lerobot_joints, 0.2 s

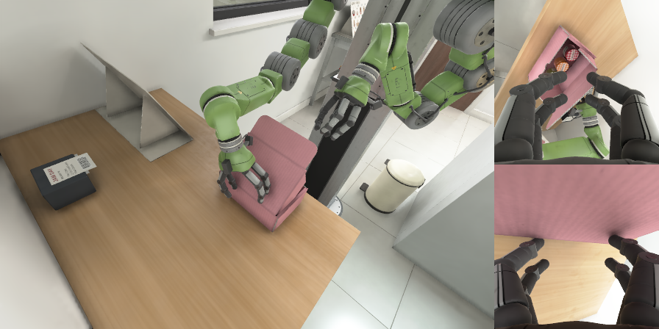R joints -11 35 22 42 162 122 44, 618 7 102, -8 40 -91, -30 86 40, 87, tips 19 -51 147, 18 51 147, -18 51 147, -18 -51 147. L joints -35 -49 72 114 111 133 15, 398 76 259, 58 -1 -82, 63 64 44, 26, tips 18 21 146, 18 -21 147, -18 -21 146, -18 21 146. Torso joints 732. Base. Camera 939 239 619, -55 -42 -72, -69 71 11
{"right_j1.pos": -10.5, "right_j2.pos": 35.4, "right_j3.pos": 21.8, "right_j4.pos": 41.8, "right_j5.pos": 162.3, "right_j6.pos": 121.9, "right_j7.pos": 43.9, "right_grip.pos": 69, "right_thumb_x.pos": 18.7, "right_thumb_y.pos": -51.3, "right_thumb_z.pos": 146.6, "right_index_x.pos": 18.4, "right_index_y.pos": 51.5, "right_index_z.pos": 147.0, "right_middle_x.pos": -18.4, "right_middle_y.pos": 50.5, "right_middle_z.pos": 147.0, "right_ring_x.pos": -18.4, "right_ring_y.pos": -50.6, "right_ring_z.pos": 146.8, "left_j1.pos": -35.1, "left_j2.pos": -48.8, "left_j3.pos": 71.9, "left_j4.pos": 113.6, "left_j5.pos": 111.0, "left_j6.pos": 133.5, "left_j7.pos": 14.7, "left_grip.pos": 20, "left_thumb_x.pos": 18.3, "left_thumb_y.pos": 20.6, "left_thumb_z.pos": 146.2, "left_index_x.pos": 18.4, "left_index_y.pos": -20.9, "left_index_z.pos": 146.7, "left_middle_x.pos": -18.4, "left_middle_y.pos": -20.9, "left_middle_z.pos": 146.4, "left_ring_x.pos": -18.4, "left_ring_y.pos": 21.0, "left_ring_z.pos": 146.3, "t1.pos": 732.3, "forward.pos": 0.0, "left.pos": 0.0, "turn_left.pos": 0.0}

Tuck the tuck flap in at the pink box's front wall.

{"right_j1.pos": -10.7, "right_j2.pos": 35.2, "right_j3.pos": 21.8, "right_j4.pos": 42.0, "right_j5.pos": 162.1, "right_j6.pos": 121.8, "right_j7.pos": 43.9, "right_grip.pos": 67, "right_thumb_x.pos": 18.7, "right_thumb_y.pos": -50.3, "right_thumb_z.pos": 146.6, "right_index_x.pos": 18.4, "right_index_y.pos": 50.6, "right_index_z.pos": 146.7, "right_middle_x.pos": -18.4, "right_middle_y.pos": 50.9, "right_middle_z.pos": 147.0, "right_ring_x.pos": -18.4, "right_ring_y.pos": -50.6, "right_ring_z.pos": 146.6, "left_j1.pos": -42.8, "left_j2.pos": -48.0, "left_j3.pos": 79.8, "left_j4.pos": 103.2, "left_j5.pos": 105.5, "left_j6.pos": 133.3, "left_j7.pos": 2.1, "left_grip.pos": 20, "left_thumb_x.pos": 18.3, "left_thumb_y.pos": 20.6, "left_thumb_z.pos": 146.2, "left_index_x.pos": 18.4, "left_index_y.pos": -21.4, "left_index_z.pos": 146.6, "left_middle_x.pos": -18.4, "left_middle_y.pos": -21.4, "left_middle_z.pos": 146.3, "left_ring_x.pos": -18.4, "left_ring_y.pos": 21.0, "left_ring_z.pos": 146.2, "t1.pos": 732.2, "forward.pos": 0.1, "left.pos": 0.0, "turn_left.pos": 0.0}
